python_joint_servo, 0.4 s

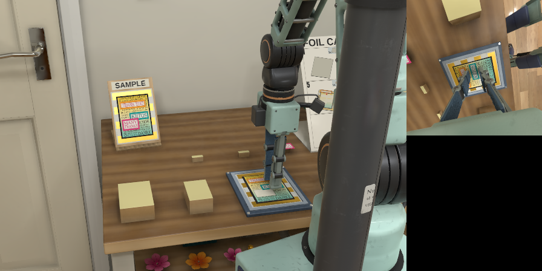R joints 18 10 6 135 -2 35 -86, 346 -67 840, 0 0 -100, -97 23 0, 27. Torso joints 263. Camera -383 443 1355, 82 -38 -43, -43 -90 0
arm.servo_j([0.311, 0.171, 0.111, 2.361, -0.034, 0.612, -1.508])
arm.gripper.move(0.027)
torso.move(0.263)

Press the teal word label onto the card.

arm.servo_j([0.310, 0.171, 0.111, 2.361, -0.035, 0.611, -1.506])
arm.gripper.move(0.008)
